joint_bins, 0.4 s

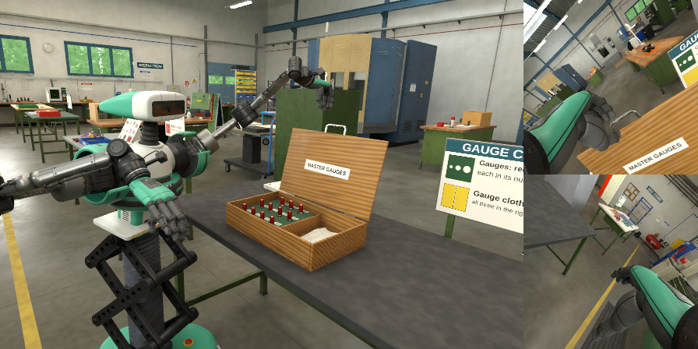R joints 110 93 -77 135 -108 76 -131, 442 -314 245, 17 -2 -98, 98 -9 17, 96, tips 15 -12 123, 21 106 124, 4 106 125, -13 107 121, -28 104 102. L joints 145 40 -103 61 49 -107 63, 563 453 517, 15 36 -92, -34 -86 -39, 25, tips 15 -27 124, 21 -66 125, 4 -67 125, -13 -67 122, -28 -69 109. Torso joints 226. Base. Camera 978 -843 573, -46 85 -25, 88 48 3

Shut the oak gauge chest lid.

128 128 128 128 128 128 128 255 128 128 128 128 128 128 128 128 128 128 128 128 128 128 128 125 131 128 124 126 135 125 66 128 128 128 128 128 128 128 128 128 128 128 128 128 128 128 128 128 128 128
